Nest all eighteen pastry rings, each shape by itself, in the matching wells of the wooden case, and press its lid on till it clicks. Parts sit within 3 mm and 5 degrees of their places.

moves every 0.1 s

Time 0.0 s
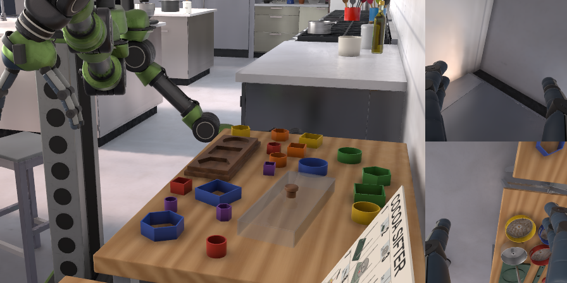C517 R422558474500600500600500491126t500425646i512574647m488574647e429527555 L591703735548588496413548508126t500575645i512426647m488426647e494636743

R499499502 L499499501
R499498502
R499496502e501498499 L499496500e501496500
R499493502e501493500 L500492500e501492500
R499488502e500487501 L500488500e501487500
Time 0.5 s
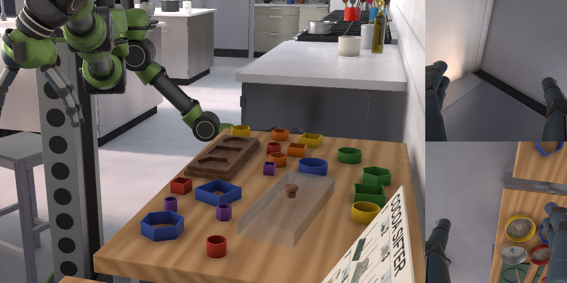C517 R422556474500600500600500491126t500425646i512574647m488574647e429526555 L591702735548588496413548508126t500575645i512426647m488426647e494635743

R498484502e501485500 L500484501e501483500
R498479502e501482499 L499480501e501479500
R498476502e501479499 L499476501e501475500
R499472502e501481497 L499472501e501474500
R499469502e501481497 L499469501e500473500
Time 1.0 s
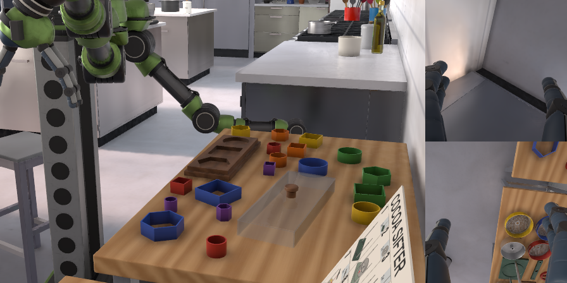C517 R422547474500600500600500491126t500425646i512574647m488574647e429518555 L591693735548588496413548508126t500575645i512426647m488426647e494627743

R499466502e501478498 L499466500e500472500
R499467502e501474499 L499467500e501471500
R499468502e501473499 L500469500e501470499
R499469502e501473499 L500470501e501470500
R499469502e501472500 L500469501e501470500
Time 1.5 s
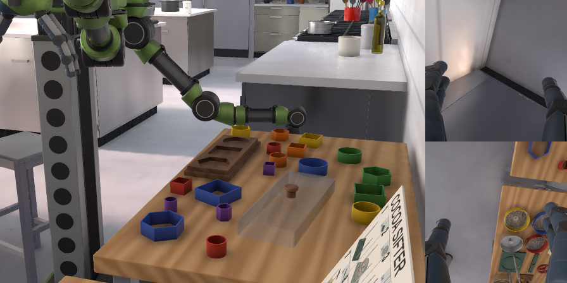C517 R422534474500600500600500492126t500425646i512574647m488574647e429507554 L591679735548588496413548508126t500575645i512426647m488426647e494615743

R499470502e501472500 L499469501e501470500
R499470502e501472499 L499470501e501470500
R499470502e501473499 L499471501e501470500
R499470502e501473499 L500471501e501470500
R499470502e501473499 L500470500e501470499
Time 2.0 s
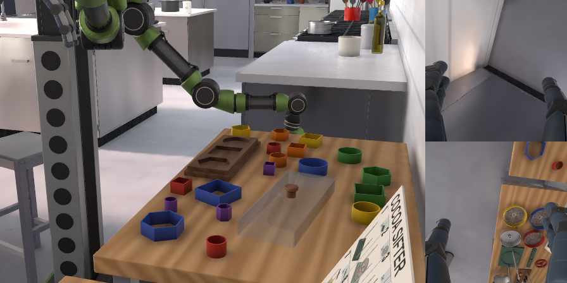C517 R422521474500600500600500491126t500425646i512574647m488574647e429494554 L591667735548588496413548508126t500575645i512426647m488426647e494603744

R499469502e501473499 L499469500e501470499
R499469502e501472500 L499469500e501470499
R498468502e501472500 L499469501e501470500
R498470502e501473499 L499470501e501470500
R498470502e501473499 L499470501e501470500
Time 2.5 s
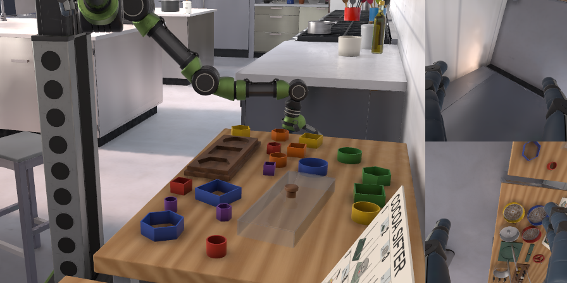C517 R422509474500600500600500492126t500425646i512574647m488574647e429482554 L591654735548588496413548508126t500575645i512426647m488426647e494590743

R499470502e501473499 L499470501e501470500
R499469502e501472500 L500469501e502470500
R499468502e501472500 L500469501e502470500
R499468502e501472500 L500469501e502470500
R499469502e501472500 L499469501e501470500
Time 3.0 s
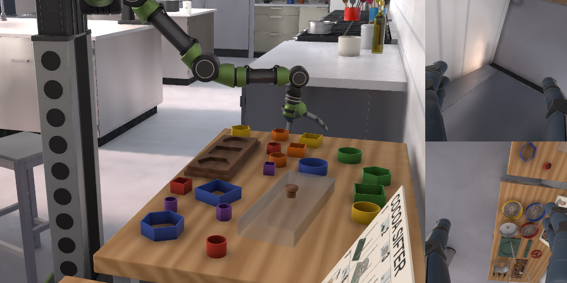C517 R422496474500600499600500492126t500425646i512574647m488574647e429470554 L591642735548588496413548508126t500575645i512426647m488426647e494578744

R499470502e501473499 L499469501e501470499
R499470502e501473499 L499470501e501470499
R498471502e501473499 L499471500e501470499
R498470502e501473499 L499470500e501470499
R498469502e501472500 L499469501e501470499
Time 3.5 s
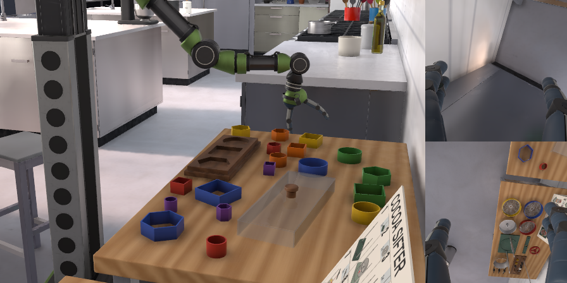C517 R422484474500600500600500491126t500425646i512574647m488574647e429457554 L591630734548588496413548508126t500575645i512426647m488426647e494565743

R499469502e501472500 L499469501e501470500
R499470502e501472500 L499470501e502469500
R499470503e501472499 L499470501e502469500
R499469503e501472500 L500470501e502469500
R498469502e501472500 L499470501e502470500
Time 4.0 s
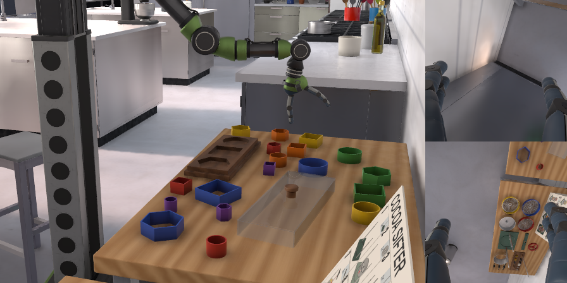C517 R422471474500600500600500491126t500425646i512574647m488574647e429445554 L591617734548588496413548508126t500575645i512426647m488426647e494553744

R498470502e501473499 L499470501e502470500
R498472502e501474499 L499472501e502470499
R499475502e501471500 L499475501e502470499
R499478503e501471502 L499478501e502472499
R499482503e501476502 L499482501e502478499
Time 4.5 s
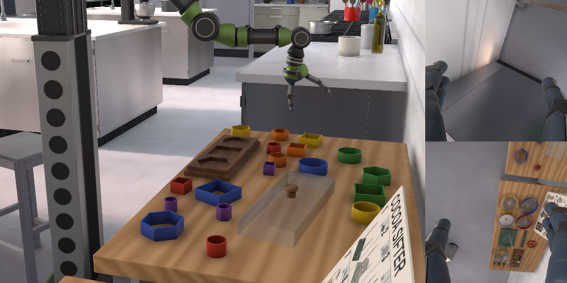C517 R422461474500600500600500491126t500425646i512574647m488574647e429432554 L591607734548588496413548508126t500575645i512426647m488426647e494541744

R498486503e501485501 L499487501e502485499
R498491503e501493500 L499491501e501491499
hold
hold
hold
R500503497498500500500t500502500i500498500m500498500 L499498516499493499500t500497500i500503500m500503500
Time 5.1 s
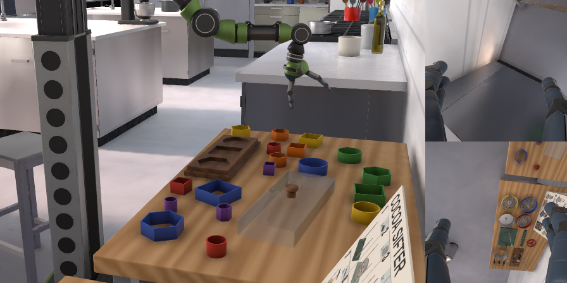C517 R422458474500600500600500491126t500425646i512574647m488574647e429427555 L591604734548588496413548508126t500575645i512426647m488426647e494537743

R501508490496499499500t500511500i500489500m500489500 L498497531498485497500t500489500i500511500m500511500
R504517481493498499500t500512500i500488500m500488500e504540485 L496496547497477496500t500488500i500512500m500512500
R507523475490497499500t500511499i500489499m500489499e506546483 L494495554497473495500t500489500i500511500m500511500
R513531474488497499500t500510499i500490499m500490499 L491495557496472496500t500489500i500511500m500511500
R520536476488497499500t500511500i500489500m500489500 L488495558496471496500t500489500i500511500m500511500
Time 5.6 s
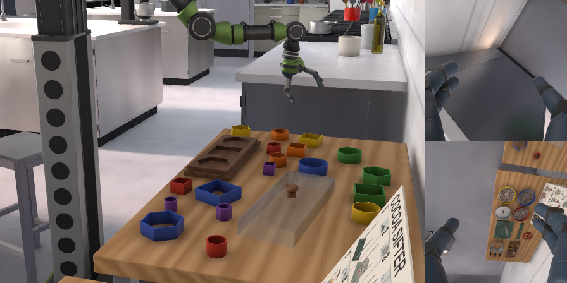C517 R424465465501599490600498494102t500440645i512559647m488559647e431442549 L590603752551585508417552480102t500560646i512441647m488441647e489541750

R530543481487496498500t500512500i500488500m500488500 L483494561495469496500t500489500i500511500m500511500
R540548487486495497500t500513500i500487500m500487500 L477494567495466496500t500490500i500510500m500510500
R548552496486493497500t500512500i500488500m500488500 L470493571494463495500t500492500i500506500m500506500
R554551506487492497500t500512500i500488500m500488500 L464494572493460496500t500498500i500502500m500502500
R557548516488491496500t500512500i500488500m500488500 L457493571492458496500t500494500i500505500m500505500
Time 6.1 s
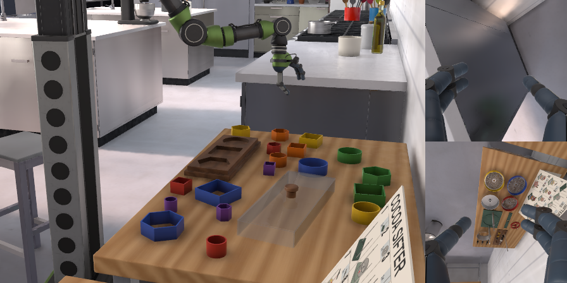C517 R441486459506596472600495503066t500458645i512541647m488541647e440477547 L580600780548584526440553440076t500547646i512453647m488453647e479548759

R558545524489491496500t500512500i500488500m500488500 L451493569492457496500t500483498i500514499m500514499
R557543530491490496500t500504500i500497500m500497500 L444492564491457496500t500495500i500504500m500504500
R556541535492490497500t500514497i500489498m500489498 L439492559490457497500t500504500i500497500m500497500
R555539539493489497500t500503500i500498500m500498500 L435492552489457497500i500493500m500493500
R553538543494489497500t500513497i500490498m500490498 L432492546488457497500
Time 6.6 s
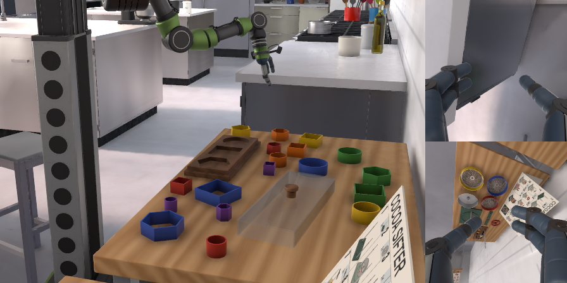C517 R466504470515590460598492518037t500473644i512528646m488528646e450506558 L557597806531587539491544410069t500543646i512457647m488457647e464555765

R551536547495488497500t500499501i500500501m500500501 L429493538488458497500
R549535550496488498500t500497501 L428493531487459498500
R547534553496488498500i500503501m500503501 L428493522486461498500t500501500
R545534555497488498500 L429492514486462498500
R542533557498488498500 L432493506486463498500
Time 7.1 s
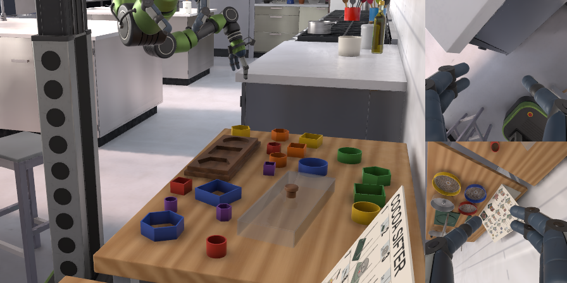C517 R487519490525587457593491535039t500471645i512528647m488528647e457527576 L527594819512593534546525415073t500546646i512455647m488455647e447560763

R540532559498488498500 L435493499485465499500
R537531562499488499500 L439494493485467499500
R534531564499487499500 L442494488485470499500
R531531566500487499500 L447494483485472499500
R528531567500487499500 L452494479486474499500
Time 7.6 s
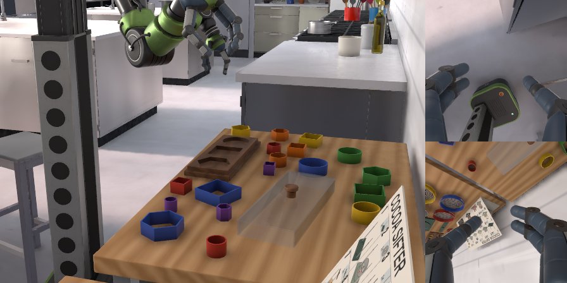C517 R504533516534585460585490551040t500471645i512528647m488528647e458542595 L502592815502599516581508442074t500546646i512455647m488455647e434562754

R524530568501487500500 L457495477487477499500
R521530569501486500500 L462496477488480500500
R517530570501486501500 L472497481490485500500
R514530571502485501500
R510529572502485502500
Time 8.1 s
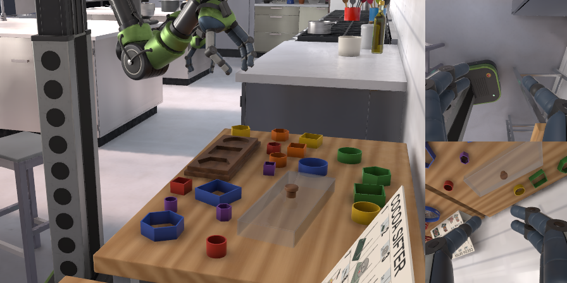C517 R513546545540586468574490567040t500471645i512528647m488528647e452553614 L488590806501600501594500465074t500546646i512455647m488455647e426562744

R507529573502485502500
R502529573502485503500
R498529573502485503500
R493529572503484504500
R488530571503483505500
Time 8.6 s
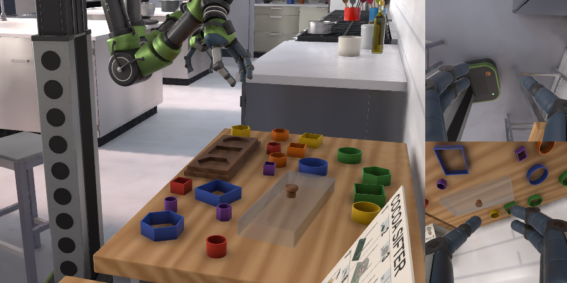C517 R515558576542588479558491581040t500471645i512528647m488528647e439560630 L488590806500600500594500465074t500546646i512455647m488455647e426562744

R483530570503483506500
R479531569503483507500
R473531567503482508500
R468531564503482508500
R462530561502482509500
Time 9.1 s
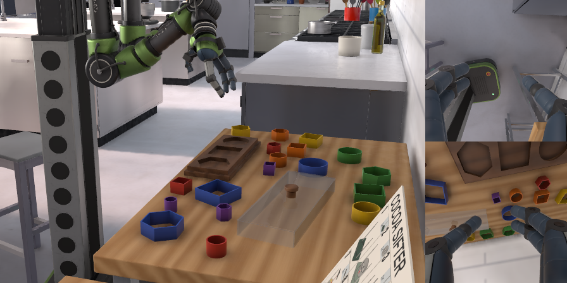C517 R506571605537593492537493593040t500471645i512528647m488528647e420563639 L488590806500600500594500465074t500546646i512455647m488455647e426562744

R457531557502481510500
R452531553501481512500
R447531548501481513500
R442530541500481514500
R437530533500481515500
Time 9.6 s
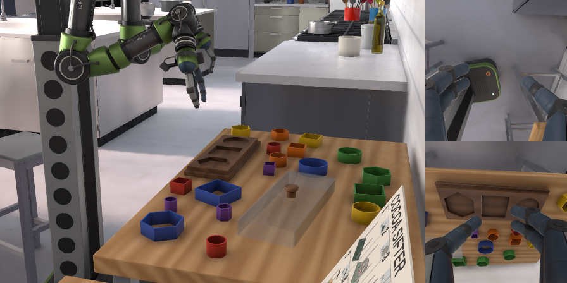C517 R486584627522598500512497599040t500471645i512528647m488528647e396559637 L488590807500600500594500465074t500546646i512455647m488455647e426562744

R436528524499482515500
R438525516498483514500
R448520508498487512500
R461514503498490509500
R476508500499494506500
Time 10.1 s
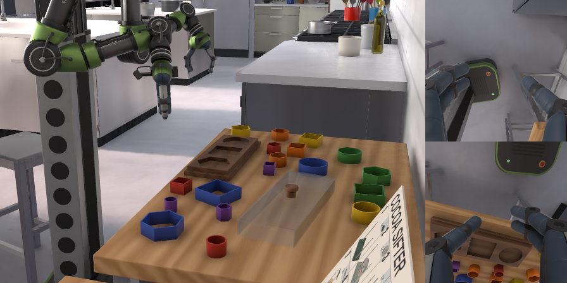C517 R463594634503600500491500600040t500471645i512528647m488528647e378552626 L487590806500600500594500465074t500546646i512455647m488455647e426562744

R488504500
hold
hold
R499500500
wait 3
B501498499
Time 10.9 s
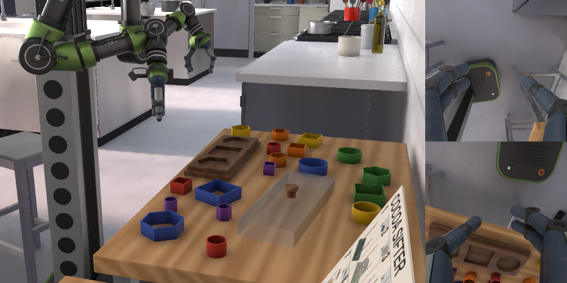C517 R460595634501600500488500599040t500471645i512528647m488528647e376551624 L487590806500600500594500465074t500546646i512455647m488455647e426562744

B505492497
B510483494
B515474491
B519466489
B523459486
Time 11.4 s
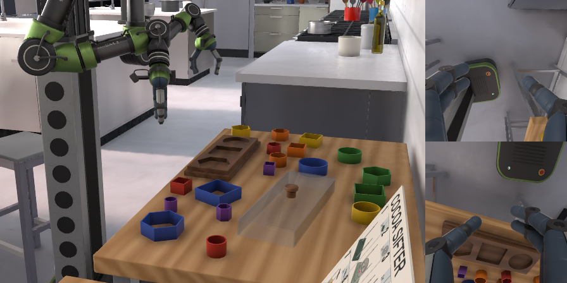C517 R463595622501600500490500600040t500471645i512528647m488528647e379550614 L495590794500600500593499463074t500546646i512455647m488455647e432562733

B526453484
B528448482
B530444481
B532441480
B533440479
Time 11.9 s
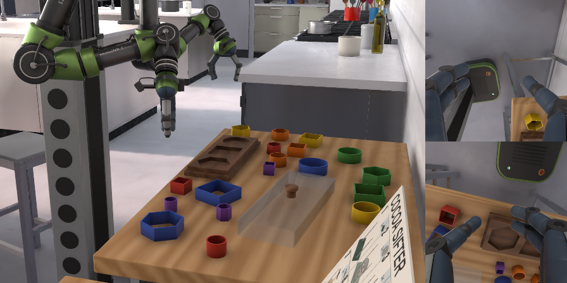C517 R470595588501600500497500600040t500471645i512528647m488528647e386551586 L514590757500600500590500457074t500546646i512455647m488455647e448562701

B533440479
B533441479
B532443480
B530447482
B527452483
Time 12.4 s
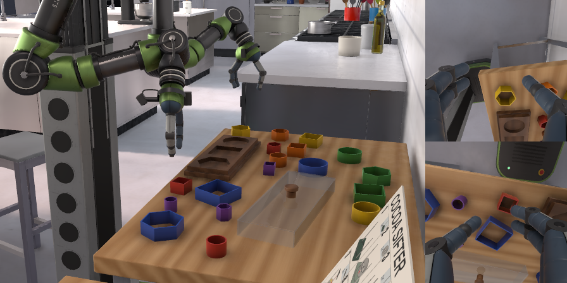C517 R476595550500600500505500600040t500471645i512528647m488528647e392551555 L533590715500600500587500450074t500546646i512455647m488455647e462562665

B523457485
B520464488
B516472490
B511480493
B506488496
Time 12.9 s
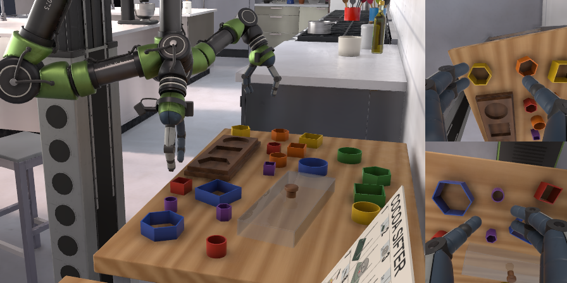C517 R478596528500600500509500600040t500471645i512528647m488528647e394550537 L541590690500600500584500446074t500546646i512455647m488455647e468562643

hold
hold
hold
hold
hold
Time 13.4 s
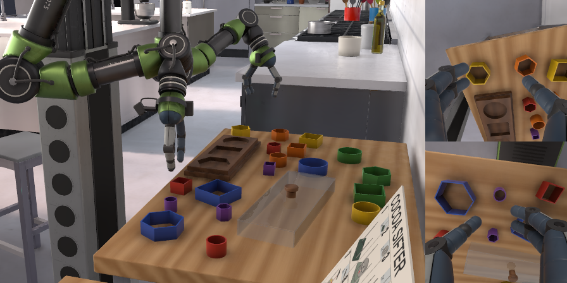C517 R478595528501600500509500600040t500471645i512528647m488528647e394551536 L542590690500600500584500446074t500546646i512455647m488455647e469562642

hold
R496509502
R493518505500499500500
R491532507
R493540506
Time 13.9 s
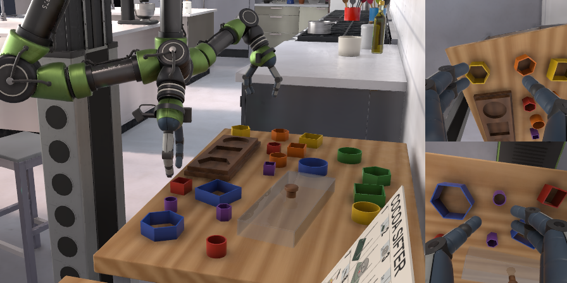C517 R476600529500600500509500600040t500471645i512528647m488528647e392549534 L542590690500600500584500446074t500546646i512455647m488455647e469562642

R495538503500499500500
R497530501501499500500
R498517500
R499508501
hold
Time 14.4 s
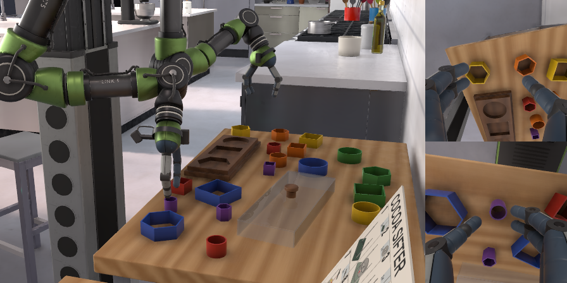C517 R475612530500600501508499600040t500471645i512528647m488528647e392549532 L542590690500600500584500446074t500546646i512455647m488455647e469562642

hold
hold
hold
R500507500
R500513500
R500518501
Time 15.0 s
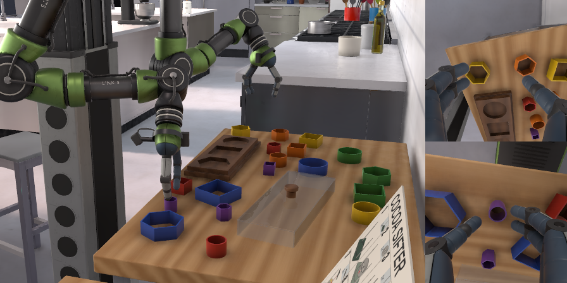C517 R475614530500600501508499600040t500471645i512528647m488528647e392549532 L542590690500600500584500446074t500546646i512455647m488455647e469562642

R500519501
R499515500t500505499i500496499m500496499
R499511500t500503500i500497500m500497500
Rt500510500i500490500m500490500
Rt500508498i500494499m500494499
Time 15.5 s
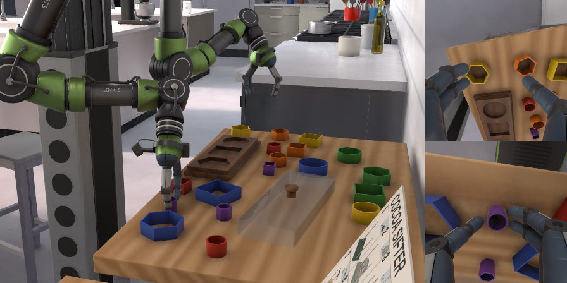C517 R475619530500600501508499600034t500474645i512525646m488525646e393549532 L542590690500600500584500446074t500546646i512455647m488455647e469562642

Rt500502500i500498500m500498500
Rt500502500i500498500m500498500
Rt500512496i500490497m500489497
Rt500524489i500481493m500481493
Rt500526487i500479492m500479492
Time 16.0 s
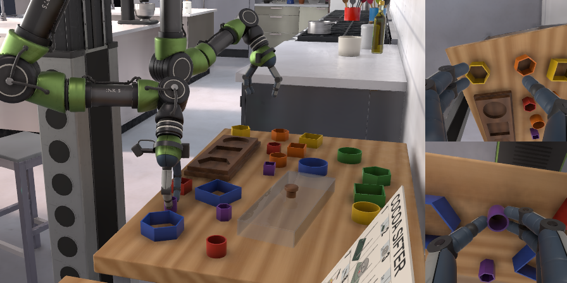C517 R475620530500600501508499600020t500481644i512519646m488520646e393549532 L542590690500600500584500446074t500546646i512455647m488455647e469562642

R499498500t500522489i500482493m500481492
R499488499t500521491m500480493
R500476502500501500500t500520492m500481493
R505469515501505497500
R511470532503510492500
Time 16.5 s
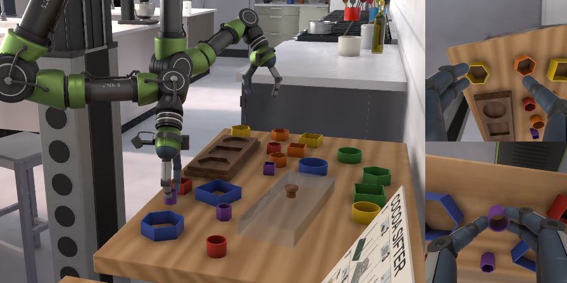C517 R475615530500600501508499600020t500482643i512519646m488520646e392549531 L542590690500600500584500446074t500546646i512455647m488455647e469562642

R517477550510514483500
R520486562517517476500t500519492i500483494m500482493
R521492566523521476500
R520495565527526480500t500518492i500484494
R519496561529530487500t500518493m500483494
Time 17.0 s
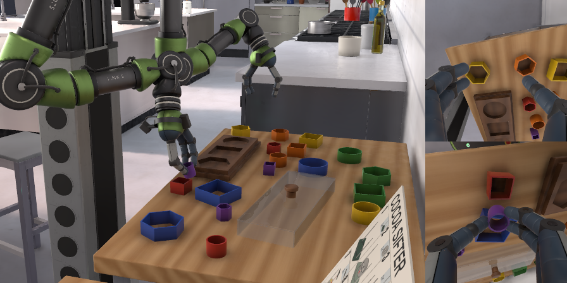C517 R484607555532593518530472591020t500482644i512519646m488520646e400550515 L542590690500600500584500446074t500546646i512455647m488455647e469562642

R518498557529533494500
R518498554528535501500
R518499551527536507500
R518499550524536512500
R518499549522536516500
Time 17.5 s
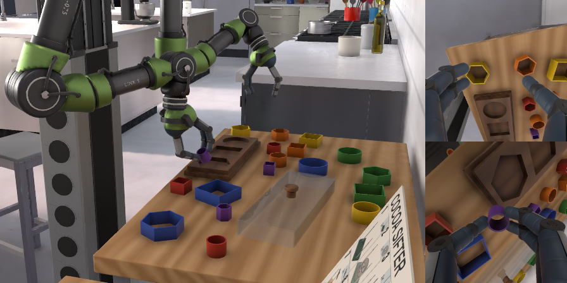C517 R493606578545584531567445550020t500482644i512519646m488520646e409555519 L542590690500600500584500446074t500546646i512455647m488455647e469562642

R519498551518536520500
R520498554515536522500t500517493i500485495
R522498559511536525500
R524498563508536526500
R527498570502534527500
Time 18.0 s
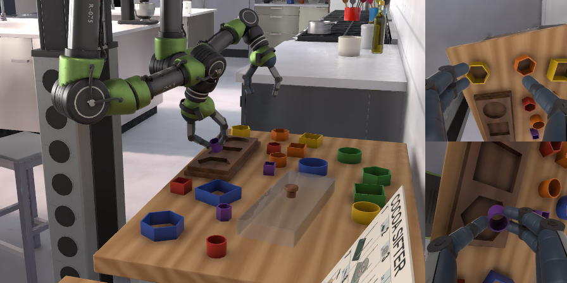C517 R501606601535590527594465497020t500482644i512519646m488520646e430562534 L542590690500600500584500446074t500546646i512455647m488455647e469562642

R528499575497531528500
R530499579490527528500
R530499579485523526500
R527497575486522521500
R523497566490521514500
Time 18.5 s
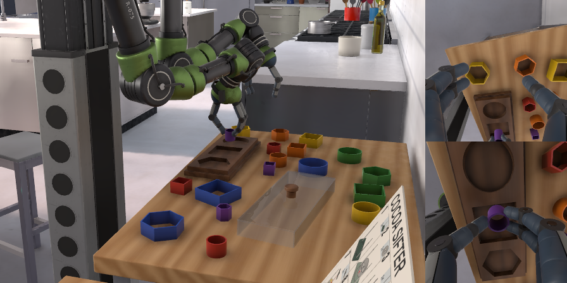C517 R513607632506600505592497462020t500482644i512519646m488520646e463557563 L542590690500600500584500446074t500546646i512455647m488455647e469562642

R517498551495519507500
R511499535498516503500
R506500519
hold
R501500503501502499500
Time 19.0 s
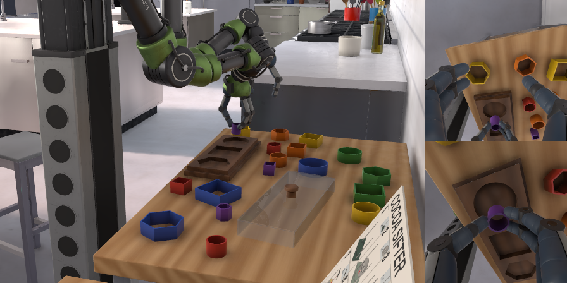C517 R518606646499600500583500444020t500482644i512519646m488520646e472550574 L542590690500600500584500446074t500546646i512455647m488455647e469562642

Rt500516494
R500499500
hold
R498500500499500499500
R497501501497500497500
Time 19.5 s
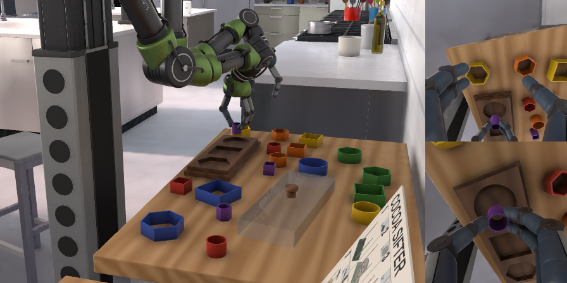C517 R518606646500600500583500444020t500482644i512519646m488519646e472550574 L542590690500600500584500446074t500546646i512455647m488455647e469562642

R497505502496500496500
R497510502
R498515501498500498500
R498519500t500516494i500486495m500485494
R499519499
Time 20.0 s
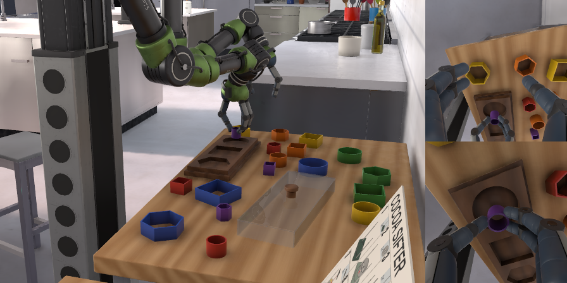C517 R518611647504600496582494444020t500482644i512519646m488519646e472550576 L542590690500600500584500446074t500546646i512455647m488455647e469562642

R499516499
R499511499
R499506500
Rt500508498i500493498m500492498
Rt500501500i500499500m500499500
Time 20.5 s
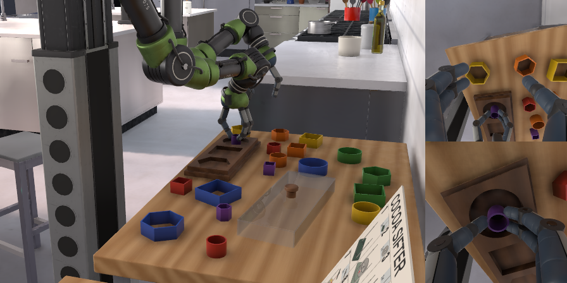C517 R518616647504600496582494444020t500481644i512519646m488519646e472549576 L542590690500600500584500446074t500546646i512455647m488455647e469562642

R499500499t500499500i500502500m500502500
Rt500498500i500503500m500503500
Rt500497500i500504500m500503500
Rt500495500i500505500m500504500
Rt500494500m500504500
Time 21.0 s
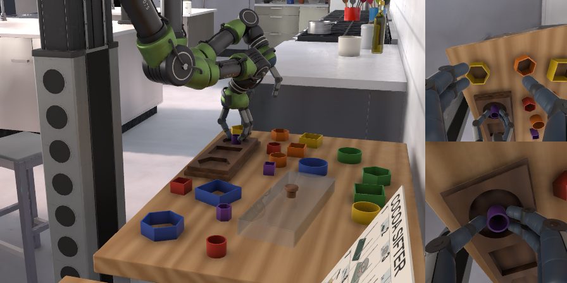C517 R518616647504600496582494444029t500477645i512523646m488523646e472549576 L542590690500600500584500446074t500546646i512455647m488455647e469562642

Ri500503500
Rt500497500
Rt500499500
R499494500t500499501
R499484499
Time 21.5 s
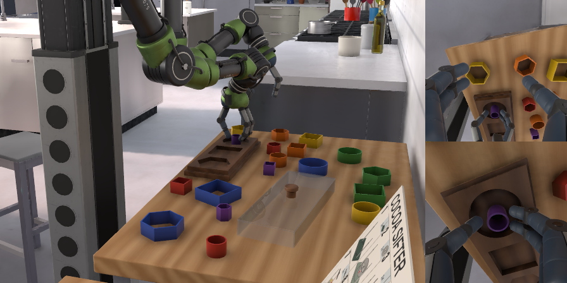C517 R518615647504600496582494444037t500472645i512526646m488526646e472550576 L542590690500600500584500446074t500546646i512455647m488455647e469562642

R498474495500502500500
R497468486501504501500
R496471471502509501500t500493500i500508500m500507500
R495481453502514501500
R493490439502519501500
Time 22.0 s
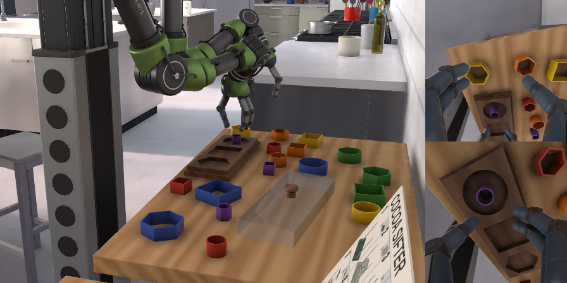C517 R517605637503600498576496435048t500466646i512532646m488532646e468554569 L542590690500600500584500446074t500546646i512455647m488455647e469562642

R492496432502521502500t500498500
R492498430502522502500
R492499430502522502500
R493500430501522501500
R492500430500522501500
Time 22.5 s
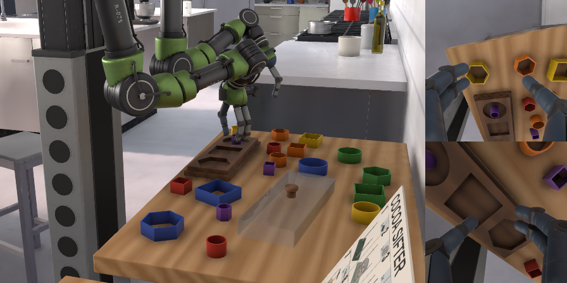C517 R514604608500600501552501414051t500465646i512534646m488533646e452561549 L542590690500600500584500446074t500546646i512455647m488455647e469562642

R492500430500522500500
R492501430499522500500
R492501430499522500500
R492501431499522500500
R492501431499522500500
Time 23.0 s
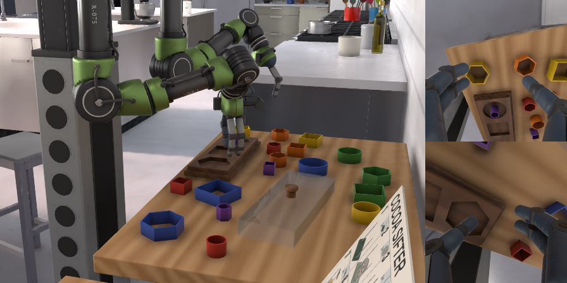C517 R511605579500600501522501402051t500465646i512534646m488533646e434562539 L542590690500600500584500446074t500546646i512455647m488455647e469562642

R492502431499522500500
R492502431499521500500
R492503431499521500500
R493503430499522500500
R493503430498522500500
